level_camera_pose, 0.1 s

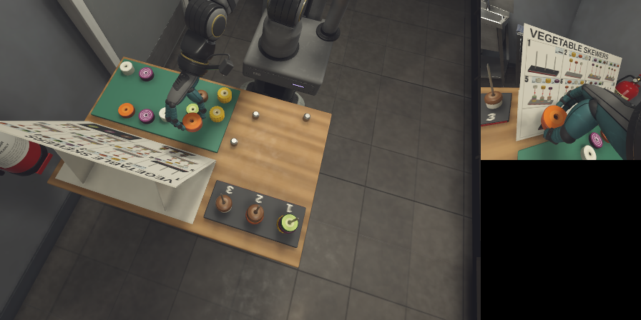R -110 521 288, 19 92 -34, -86 0 -50, 41, tips 12 10 104, 18 64 105, 3 64 105. Base. Camera 690, 1 94 34, 100 -1 0
R473630322519592466414500450041t500500500i500500500m500500500 B500500500

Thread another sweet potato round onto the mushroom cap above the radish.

R484627311520592466414500449027t501514498i499491498m500495499
